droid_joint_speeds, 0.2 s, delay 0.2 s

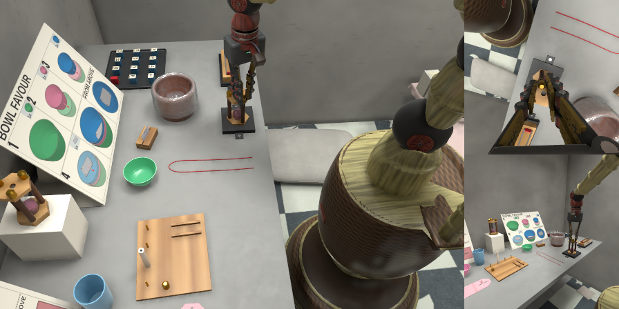R joints 26 -11 31 101 0 59 43, 432 -196 129, 0 0 -100, 93 36 0, 19. Torso joints 32. Camera 520 569 801, -5 -64 -77, -100 8 0

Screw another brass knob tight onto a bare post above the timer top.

[0.00, 0.02, -0.01, 0.00, 0.01, 0.01, -2.06, 0.86, 0.000]
